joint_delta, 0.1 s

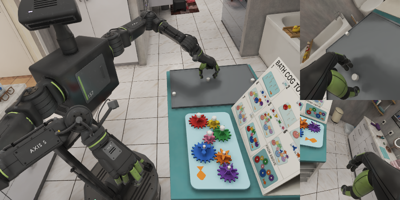R joints 99 72 -83 133 68 -86 68, 411 -266 182, -1 0 -100, 99 -13 -1, 45, tips 15 17 124, 24 76 125, 7 77 125, -10 40 66, -22 39 59. L joints 95 90 -109 111 51 -56 64, 431 482 39, -1 0 -100, -89 -46 1, 52, tips 15 -13 125, 24 -81 125, 6 -80 125, -10 -40 66, -21 -39 59. Torso joints 400. Base. Camera 685 -500 738, -43 64 -64, 88 46 -12

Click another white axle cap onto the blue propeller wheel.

R500500500500500500500501t500499499i500500500m500501500r500500500l500500500 L485494491497481516520477t500488500i500512500m500512500r500500500l500500500 B500500500
